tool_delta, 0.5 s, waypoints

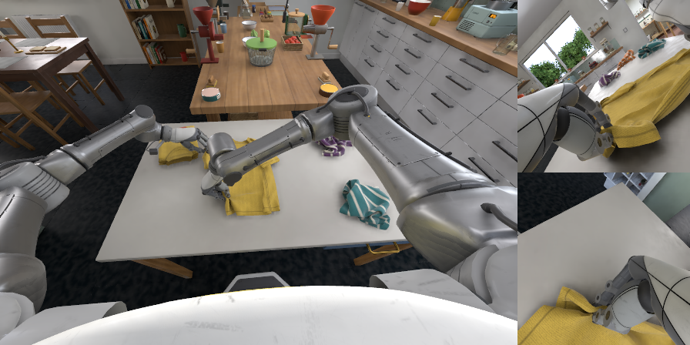R -130 581 323, 34 94 7, -92 34 -18, 0, tips 17 39 135, 26 52 135, 6 54 136, -11 51 132. L -236 552 536, 41 91 10, -88 43 -21, 0, tips 18 -47 132, 26 -62 135, 6 -60 135, -11 -55 132. Base. Camera 1414, 0 80 60, 100 0 0

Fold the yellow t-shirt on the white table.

R500503503500500500500t503523492i496489495m500493496r500501500 L499505507500500500500t501489495i498510496m500504499 B500500500
